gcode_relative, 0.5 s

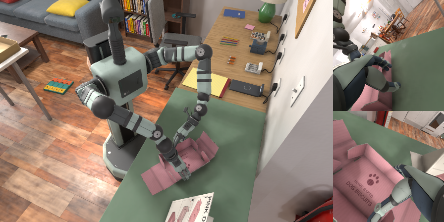R 579 -62 64, -29 31 -90, 94 -6 -33, 81, tips 12 -31 89, 18 110 90, 3 110 91, -10 111 87. L 468 42 39, 2 -31 -95, -8 95 -31, 44, tips 12 -11 104, 19 -68 106, 5 -68 105, -8 -34 56. Base. Camera 910 -441 1043, -49 43 -76, 67 74 0

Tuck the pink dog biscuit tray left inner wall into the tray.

T1 G91 G1 X-22.9 Y8.2 Z-15.9 A-2.1 B-13.2 C-3.6 S80.6
T2 G91 G1 X19.5 Y-3.3 Z0.9 A0.0 B0.0 C0.0 S44.1
